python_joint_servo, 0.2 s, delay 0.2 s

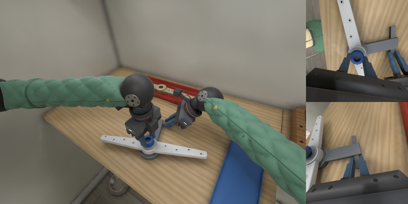R joints 49 27 -67 84 -85 63 -66, 767 54 18, -19 70 -69, 97 26 0, 14. L joints 52 36 -74 115 -121 95 152, 628 60 72, 0 -1 -100, 98 -19 0, 35. Torso joints 840. Camera 388 -148 499, 63 44 -64, 49 -86 -10
right.servo_j([0.854, 0.467, -1.171, 1.463, -1.485, 1.104, -1.145])
right.gripper.move(0.014)
left.servo_j([0.915, 0.622, -1.290, 2.000, -2.106, 1.659, 2.656])
left.gripper.move(0.035)
torso.move(0.840)

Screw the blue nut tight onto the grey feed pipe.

right.servo_j([0.855, 0.468, -1.171, 1.465, -1.487, 1.102, -1.143])
right.gripper.move(0.000)
left.servo_j([0.943, 0.629, -1.324, 2.001, -2.089, 1.637, 2.475])
left.gripper.move(0.000)
torso.move(0.839)
